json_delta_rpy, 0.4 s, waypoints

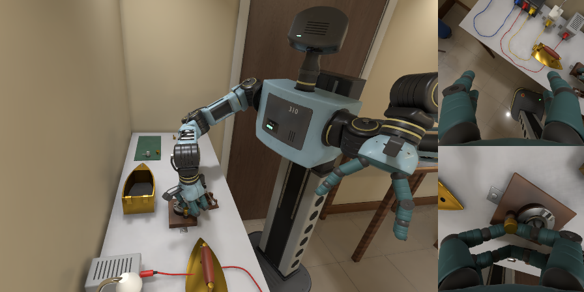R 445 -11 37, -13 -2 -99, 17 -98 0, 9, tips 19 -13 107, 19 12 107, -19 4 106, -19 -4 106. L 315 376 318, 43 8 -90, 27 -96 4, 112, tips 19 66 131, 19 -66 131, -19 -66 131, -19 66 131. Base. Camera 720 496 583, -51 -73 -46, -84 53 10

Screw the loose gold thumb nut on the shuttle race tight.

{"right": {"position": {"x": 4.8, "y": 5.9, "z": 3.2}, "rotation": {"roll": -0.1, "pitch": 0.1, "yaw": -10.8}, "grip": 0.00, "thumb": {"thumb_x": 0.0, "thumb_y": 17.1, "thumb_z": -15.1}, "index": {"index_x": 0.0, "index_y": -24.9, "index_z": -31.0}, "middle": {"middle_x": 0.0, "middle_y": -21.9, "middle_z": -26.8}, "ring": {"ring_x": 0.0, "ring_y": 21.9, "ring_z": -27.9}}, "left": {"position": {"x": -0.2, "y": 0.2, "z": 0.1}}}
